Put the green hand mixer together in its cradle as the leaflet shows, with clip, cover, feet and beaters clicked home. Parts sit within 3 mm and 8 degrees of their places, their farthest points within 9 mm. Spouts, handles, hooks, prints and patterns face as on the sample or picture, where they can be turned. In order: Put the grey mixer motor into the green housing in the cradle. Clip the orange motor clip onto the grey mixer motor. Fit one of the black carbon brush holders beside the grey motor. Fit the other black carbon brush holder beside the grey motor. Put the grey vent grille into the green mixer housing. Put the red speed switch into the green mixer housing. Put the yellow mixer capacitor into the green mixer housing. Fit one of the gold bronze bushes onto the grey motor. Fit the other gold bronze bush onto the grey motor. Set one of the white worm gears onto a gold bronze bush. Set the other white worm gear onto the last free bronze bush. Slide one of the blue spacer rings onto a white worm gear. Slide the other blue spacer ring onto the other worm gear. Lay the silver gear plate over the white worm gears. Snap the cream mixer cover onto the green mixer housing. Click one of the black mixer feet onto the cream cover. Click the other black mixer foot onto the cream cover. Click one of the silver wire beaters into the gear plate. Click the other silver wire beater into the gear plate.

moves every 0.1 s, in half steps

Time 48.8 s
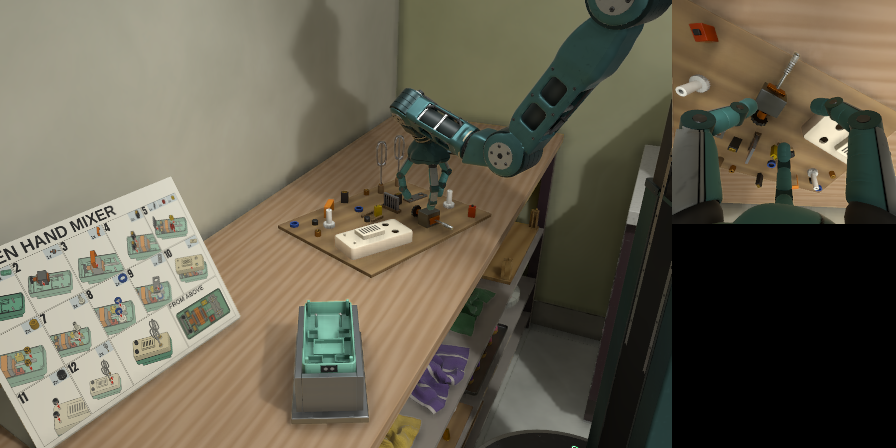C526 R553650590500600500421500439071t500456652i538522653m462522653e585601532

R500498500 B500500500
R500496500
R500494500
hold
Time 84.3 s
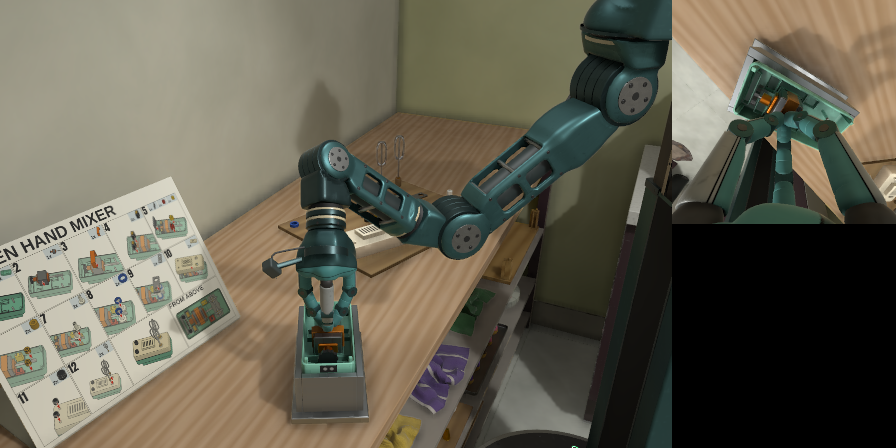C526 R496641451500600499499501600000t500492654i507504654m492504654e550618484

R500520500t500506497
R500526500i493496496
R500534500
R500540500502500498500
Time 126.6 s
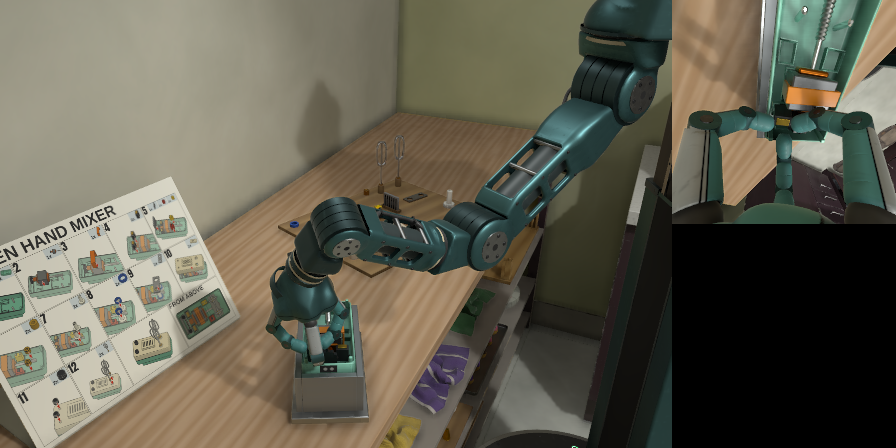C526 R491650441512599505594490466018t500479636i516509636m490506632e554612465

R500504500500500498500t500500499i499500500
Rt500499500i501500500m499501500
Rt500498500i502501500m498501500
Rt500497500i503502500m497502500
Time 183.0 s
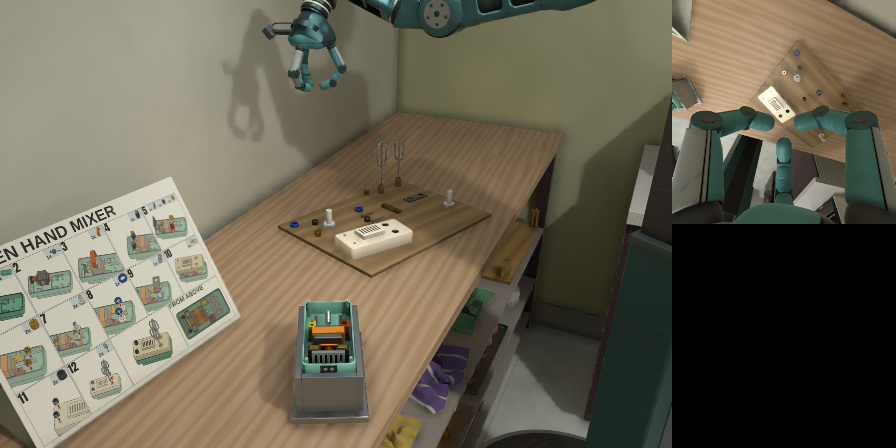C526 R487583580500600500560500580026t500479637i518511637m481511636e553540561

hold
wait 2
R500502502
R500508502e500504500
R500514500e500512500
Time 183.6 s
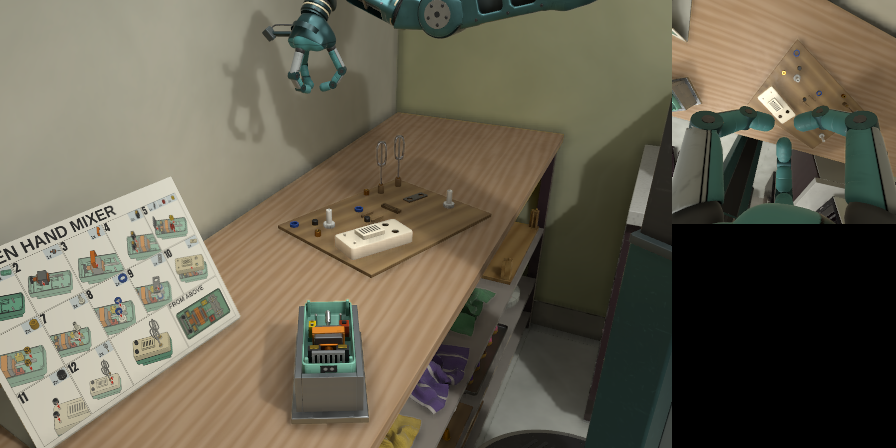C526 R487584581500600500560500580026t500479637i518511637m481511636e553541561

R500524500e498524500
R500530500e498532500
R500538500e500538500
R500544500e500540500
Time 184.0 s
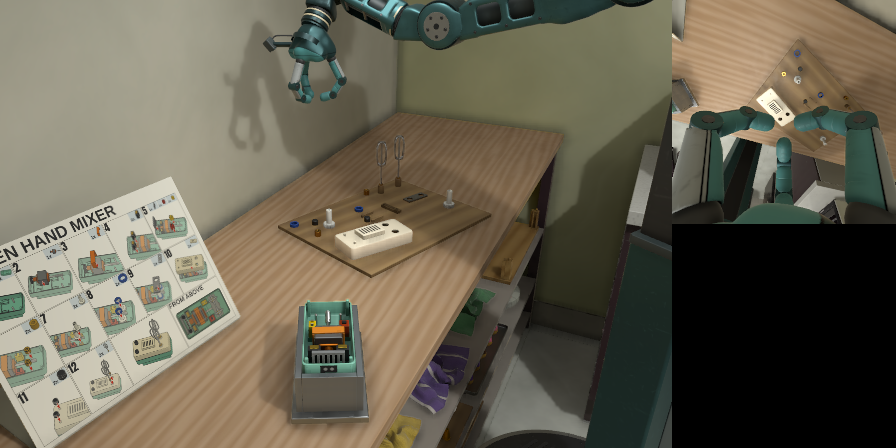C526 R487590580500600500560500580026t500479637i518511637m481511636e553547561

R500552500e500544500
R500548500e500544500
R500542500e500542500
R500538500e500540500
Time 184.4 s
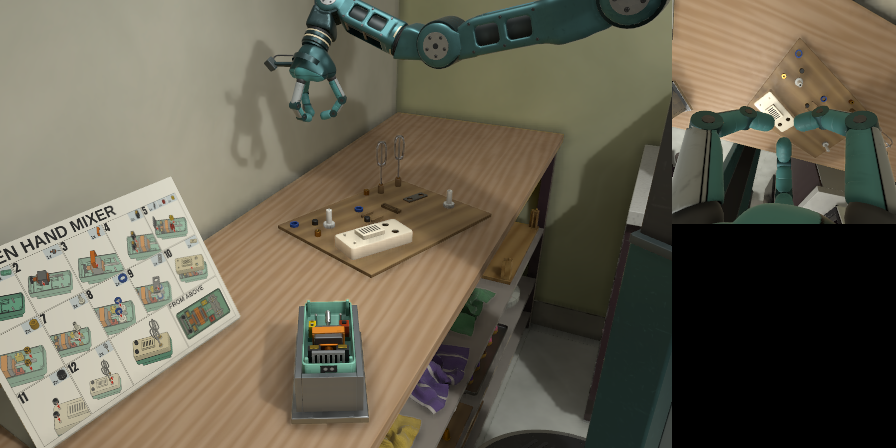C526 R487600580500600500560500580026t500479637i518511637m481511636e553556561

R500536500e500538500
R500534500e500538500
R500538500e500538500
R500536500e500536500
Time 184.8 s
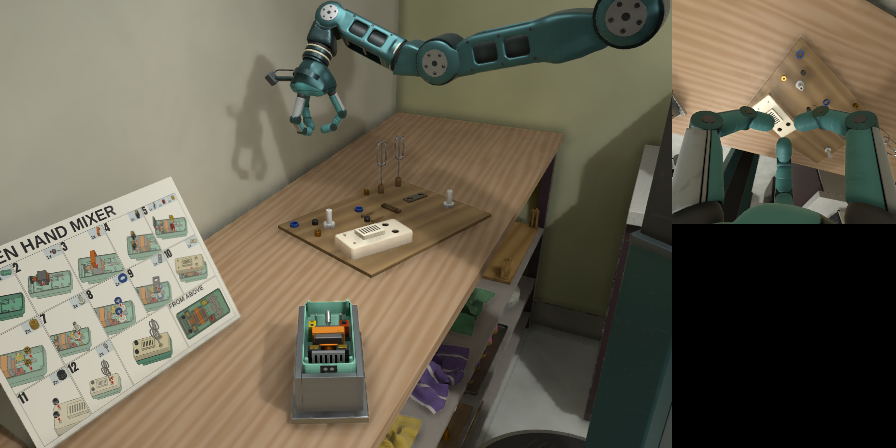C526 R487608580500600500560500580026t500479637i518511637m481511636e553564561

R500536500e500536500
R500536500e500538500
R500540500e500540500
R500540500e500540500
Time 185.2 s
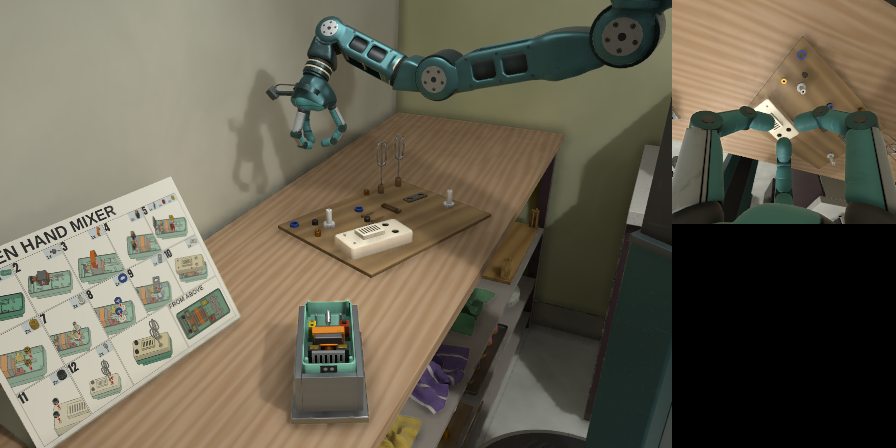C526 R487616580500600500560500580026t500479637i518511637m481511636e553572561

R500540500e500540500
R500538500e500540500
R502540500e500540500
R502536500e500536500
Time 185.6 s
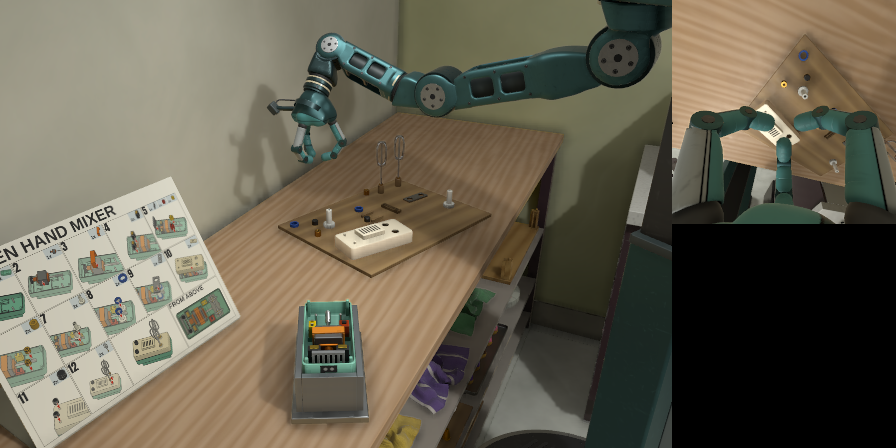C526 R487624580500600500560500580026t500479637i518511637m481511636e553580561

R500534500e500532500
R500532500e498532500
R500532500e498534500
R500536500e500538500
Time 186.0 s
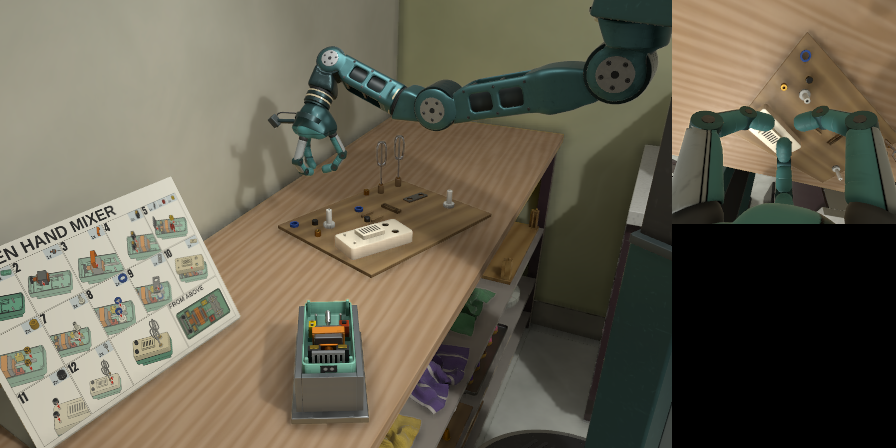C526 R487630580500600500560500580026t500479637i518511637m481511636e553587561

R500536500e500538500
R500536500e500538500
R500538500e500538500
R500540500e500538500
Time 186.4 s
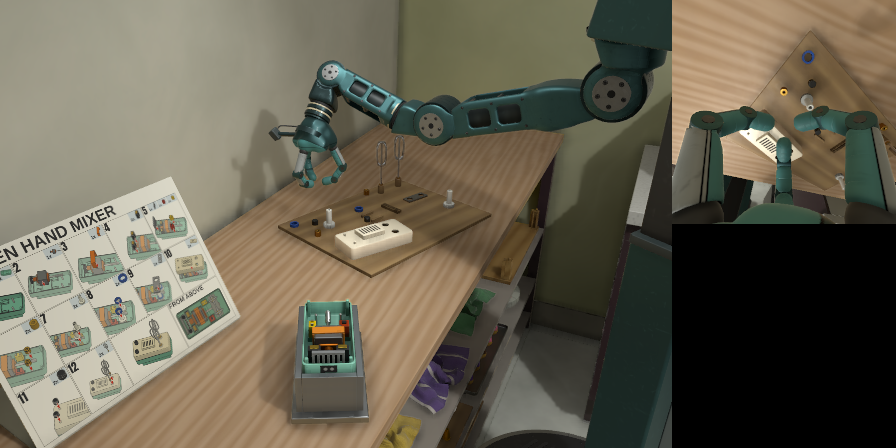C526 R487639580500600500560500580026t500479637i518511637m481511636e553595561

R500538500e500538500
R500538500e500538500
R500538500e500538500
R500538500e500538500
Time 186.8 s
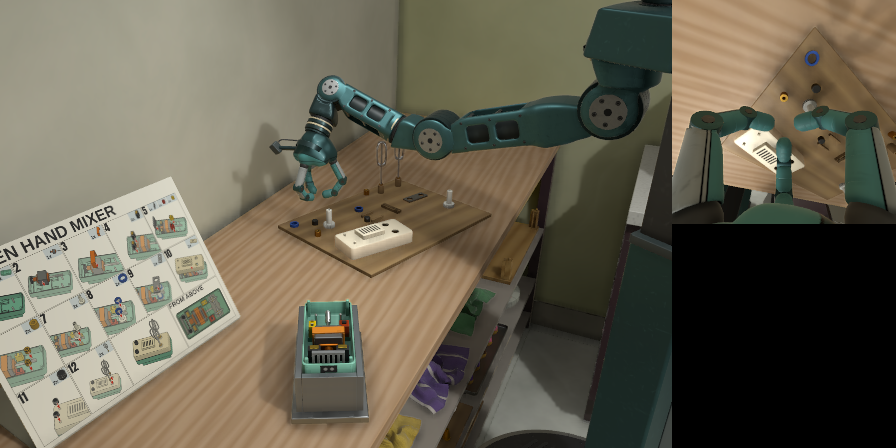C526 R487647580500600500560500580026t500479637i518511637m481511636e553603561

R500538500e500538500
R500538500e500538500
R500536500e500538500
R502538500e500540500
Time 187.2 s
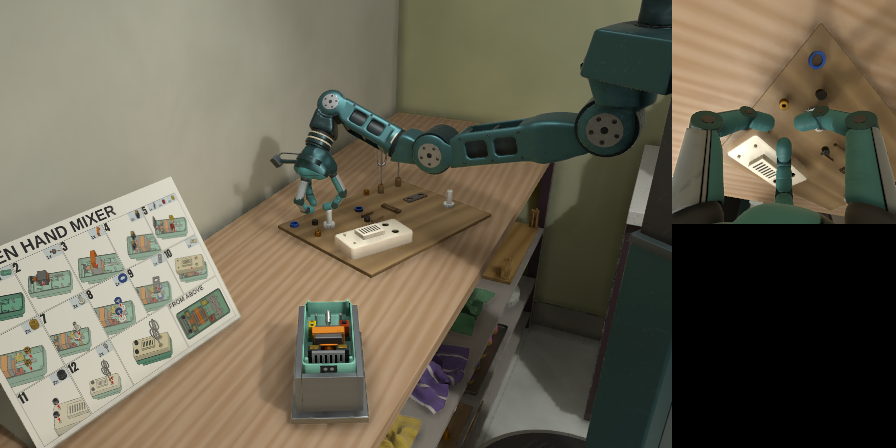C526 R487655580500600500560500580026t500479637i518511637m481511636e553611561

R500536500e500536500
R500532500e498534500
R500524500e498532502
R500516500e498524502
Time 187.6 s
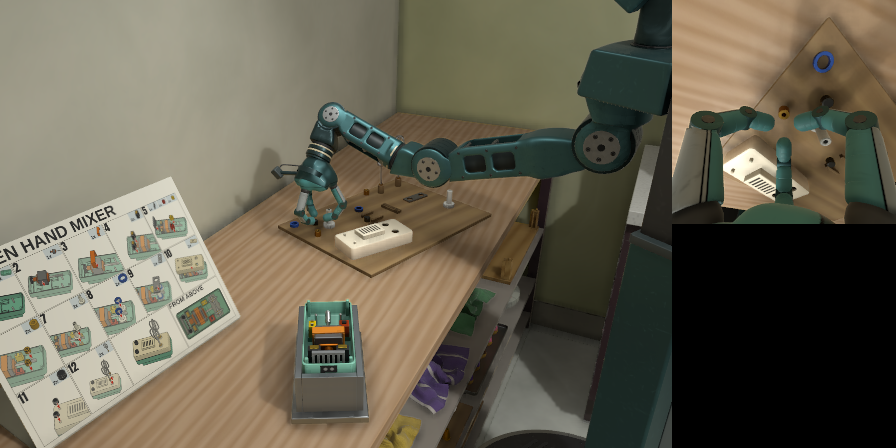C526 R487661580500600500560500580026t500479637i518511637m481511636e553619561

hold
R502502500
R502502500
hold
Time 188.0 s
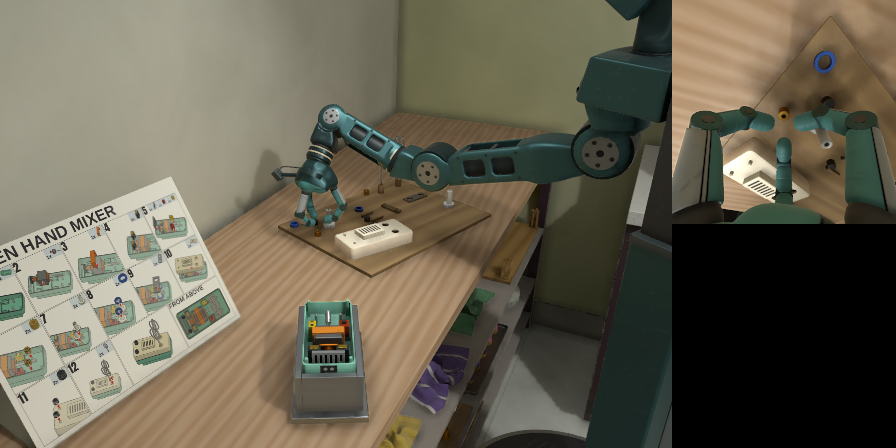C526 R487662580500600500560500580026t500479637i518511637m481511636e553620561

hold
R500510500
R500520500
R500528500
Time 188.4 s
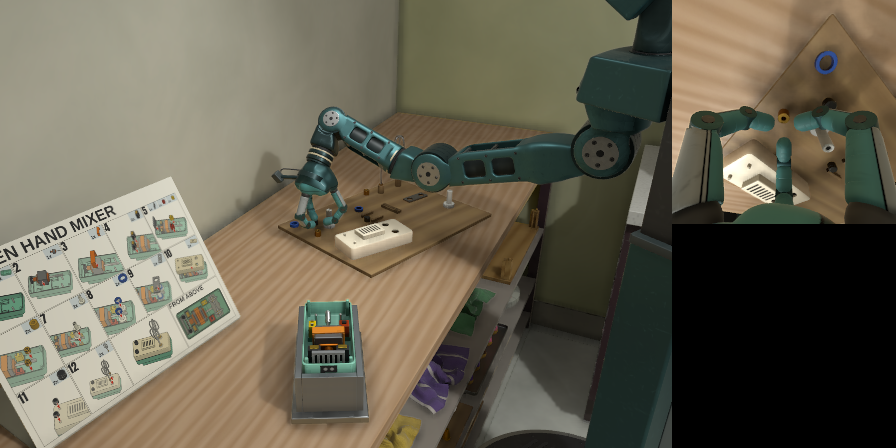C526 R487665580500600500560500580026t500479637i518511637m481511636e553621561

R500530500
R500528500500498500500
R500524500
R500514500
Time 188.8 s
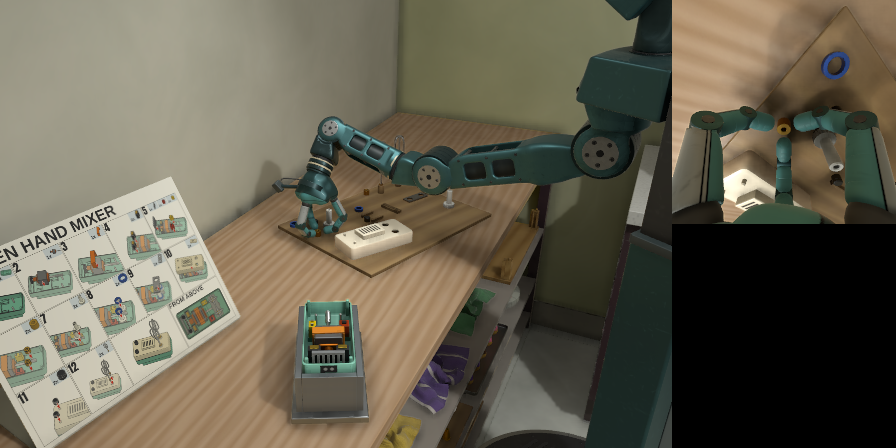C526 R487670580500600500560500580026t500479637i518511637m481511636e554622561

hold
hold
Rt500504500i498499500m502499500
Rt500506500i496497500m504498500
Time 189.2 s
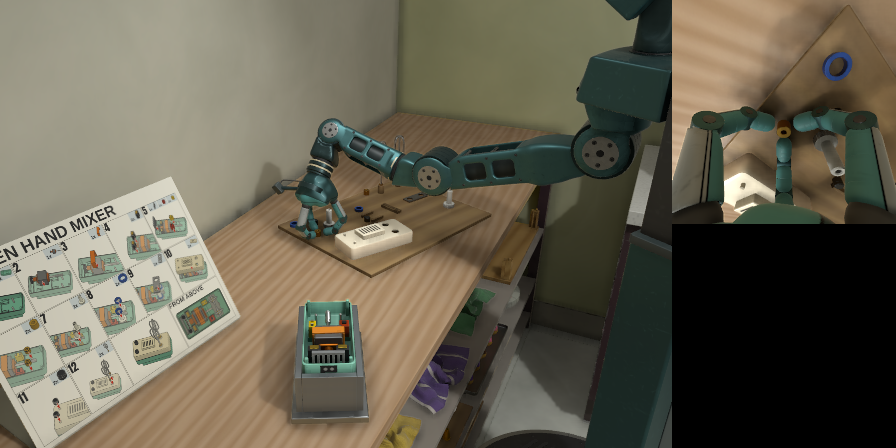C526 R487671580500600500560500580023t500481637i518510637m482510636e554623561

hold
Rt500505500i496497500m504498500
Rt500504500i496497500m504498500
Rt500504500i496497500m504498500
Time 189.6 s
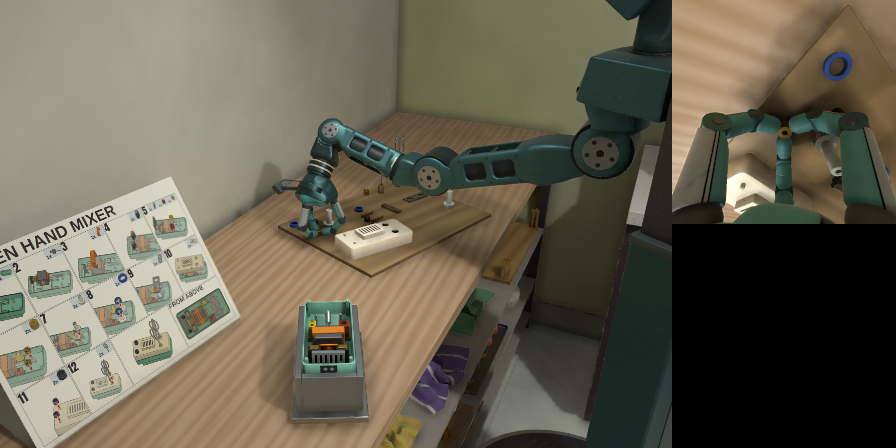C526 R487671580500600500560500580013t500487637i513508637m486508637e554623561

Rt500500499i499500499m501500499
Rt500501497i497498497m503498497
Rt500503496i495497495m506497495
Rt500505496i493496495m507496495
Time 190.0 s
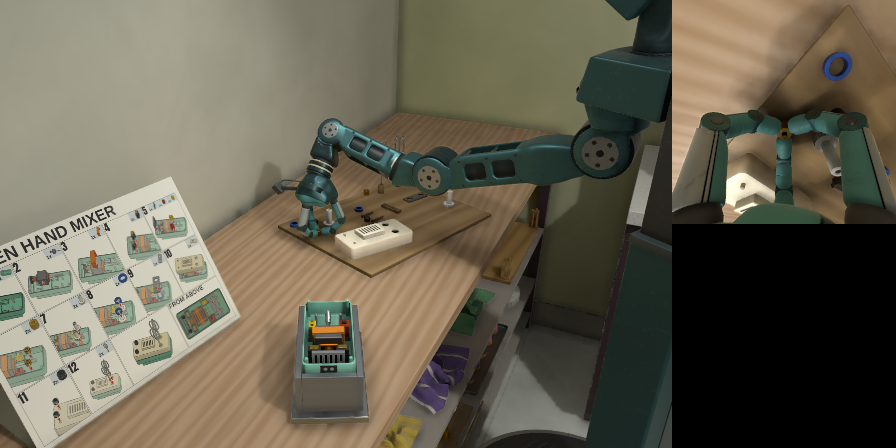C526 R487671580500600500560500580012t500487635i512507636m487508636e554623561

R500498500t500504498
R500486500m506497497
R500474500i495497497
R500466500
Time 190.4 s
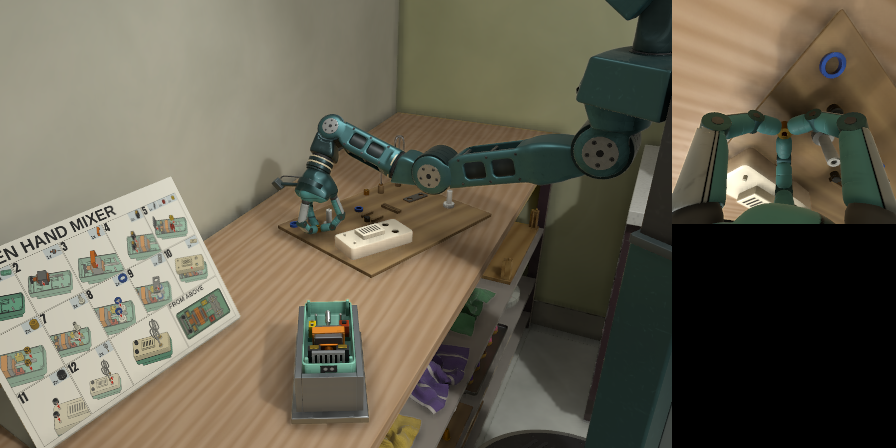C526 R487668580500600500560500580011t500488635i512507636m487507636e553622561

R500468500
R500480500
R500492500
hold
hold
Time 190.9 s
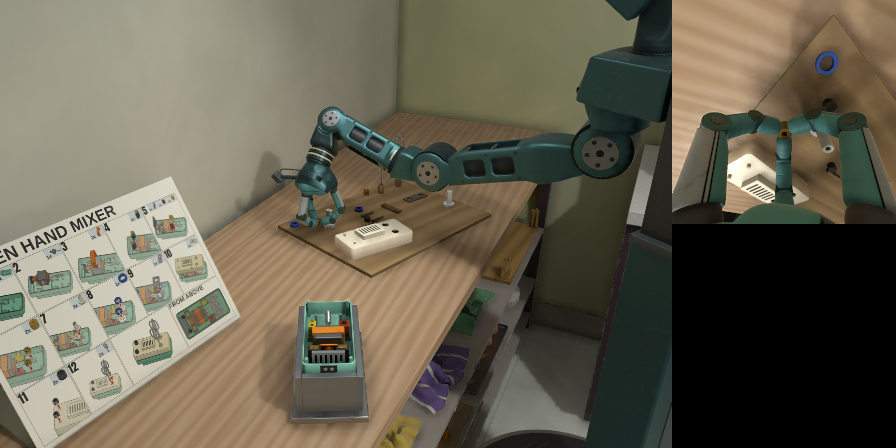C526 R487664580500600500560500580011t500488635i512507636m487507636e553620561

hold
R500492500e500492500
R500478500e500478500
R500462500e500464500
R502452500e500456500
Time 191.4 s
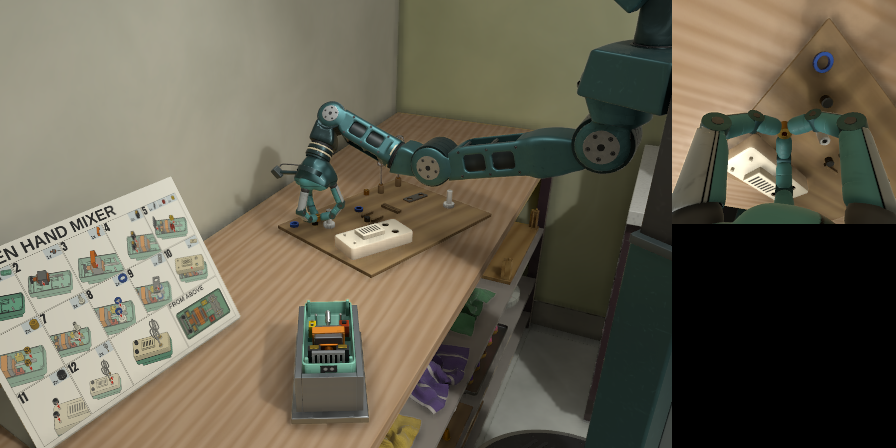C526 R487660580500600500560500580011t500488635i512507636m487507636e553616561

R502446500e498452500
R500448500e498452500
R500454500e498456500
R500458498m506496495e500458498
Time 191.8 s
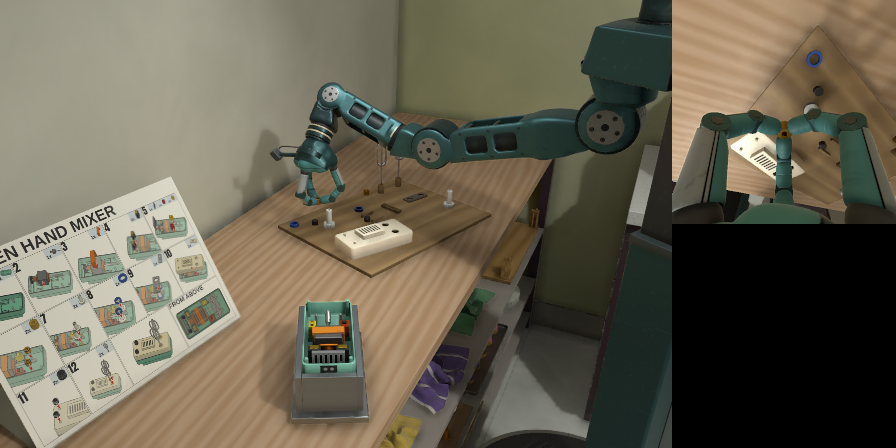C526 R487649580500600500560500580011t500488635i512507636m487507636e553606561

R500458500e500456498
R500458500e500456500
R500458500e500458500
R500460500e500460500
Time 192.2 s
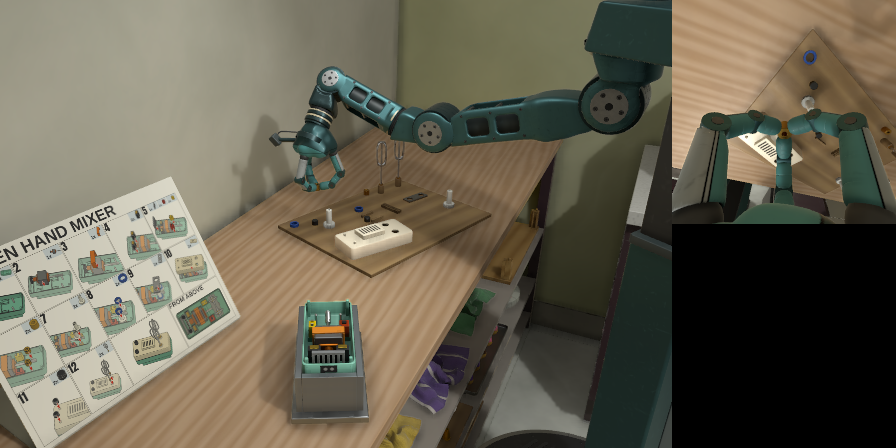C526 R487640580500600500560500580011t500488635i512507636m487507635e553597561

R500462500e500460500
R500470500e502464498
R500484500e502476498
hold
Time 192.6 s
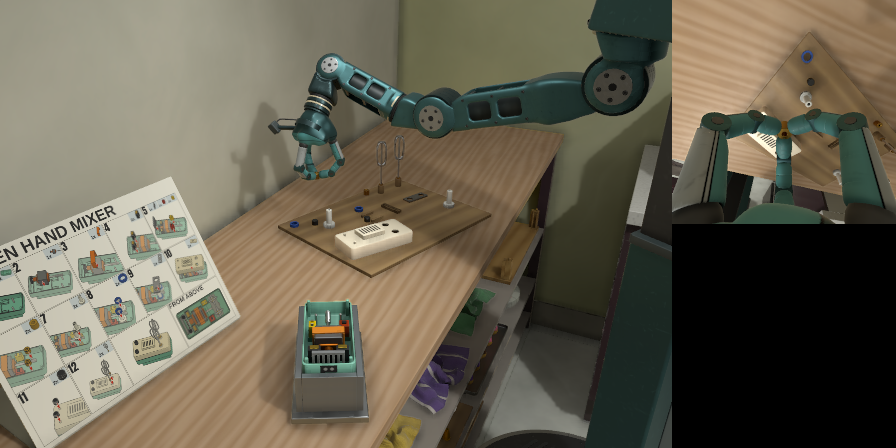C526 R487634580500600500560500580011t500488635i512507636m487507635e553590561

hold
hold
hold
R502490500
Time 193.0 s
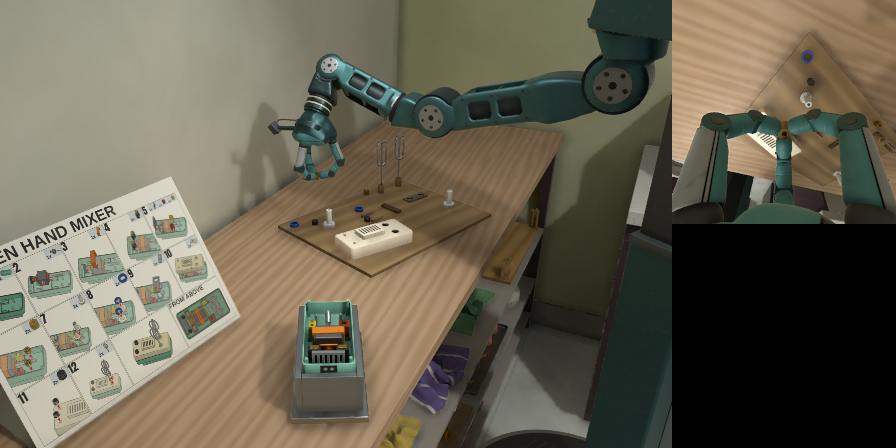C526 R487634580500600500560500580011t500488635i512507636m487507635e553590561

R502482500
R500478496
R497478486500498500500
R491482452500488500500
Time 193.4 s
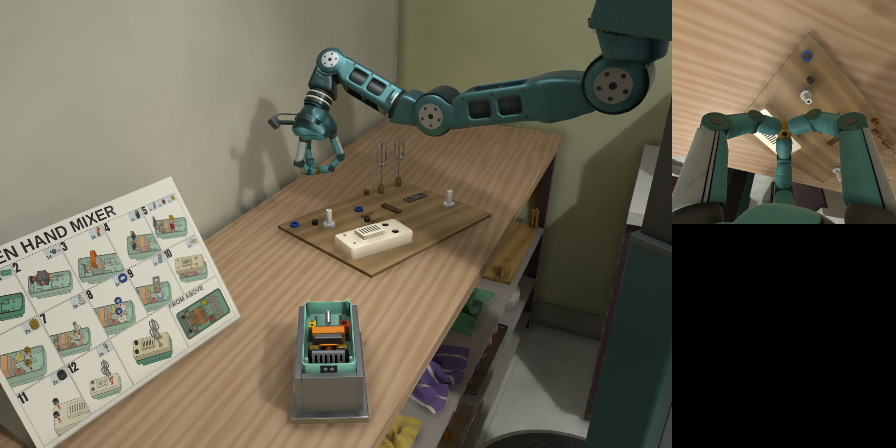C526 R487630579500600500559500581011t500488635i512507636m487507635e552589561

R485486417500476500500
R483490393500470500500t500503499i495496496m506495496
R487492389500470500500
R489498388500468498500i495496496m506495496
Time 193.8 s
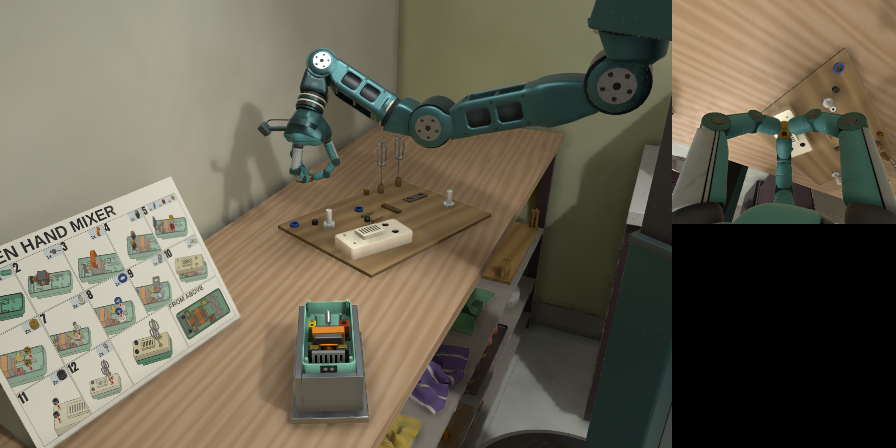C526 R484628560499600500543500590011t500487636i512507636m487507636e549593551

R489500390500468498500i495496496m506495496
R485500391498466500500i495496496m506495496
R483504391498466500500i495496496m506495496
R485506389500466500500i495496496m506495495
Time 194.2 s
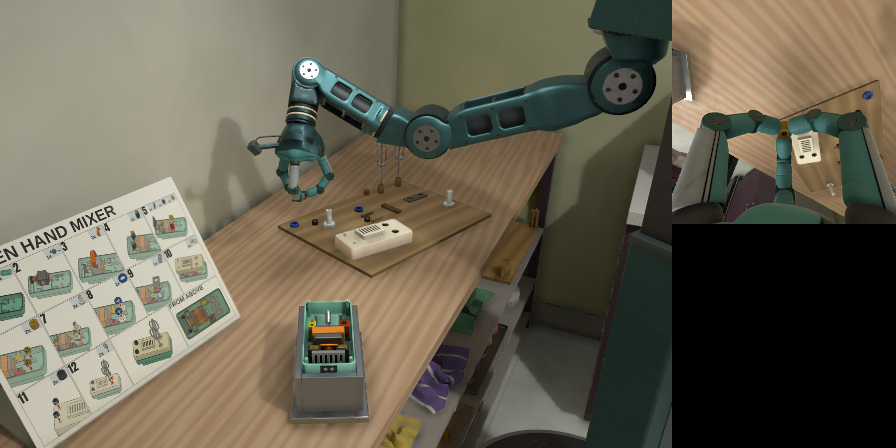C526 R481629537500600500520500598011t500487636i512507636m487507636e545593539

R487506389500468500500i495496496m506495495
R493508390498468500500i495496496m506495495
R497510390498468500500i495496496m505495496
R503514390498466500500i495496496m505495496
